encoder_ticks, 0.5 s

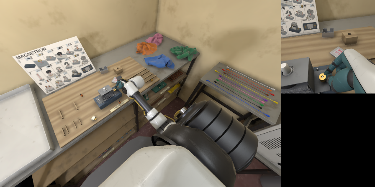R joints 7 13 102 23 -57 41, 538 -241 71, 29 57 -77, 89 -45 1, 0, tips 9 49 119, 16 54 124, 7 45 63, -10 42 56, -22 42 51. Torso joints 442. Base. Head -41 53. Camera 50 -57 676, 45 -39 -80, -65 -76 0
2126,2194,3203,2311,1405,2518,0,9,49,119,16,54,124,7,45,63,-10,42,56,-22,42,51,442,0,0,2048,1585,2652

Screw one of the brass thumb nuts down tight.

2127,2187,3201,2316,1406,2512,0,10,39,121,16,62,125,7,45,64,-10,42,57,-21,41,52,442,0,0,2048,1586,2652
